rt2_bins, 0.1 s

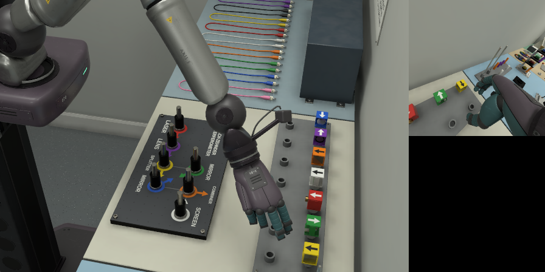R 667 -203 114, 23 14 -96, 50 -86 0, 54, tips 14 12 124, 23 81 125, 6 81 125, -10 41 66, -22 40 59. Base. Camera 679 -925 915, -16 75 -64, 98 22 0

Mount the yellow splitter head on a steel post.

0 140 125 126 129 125 103 113 128 128 128 128 128 128 128 128 128 128 128 128 128 128 128 128 128 128
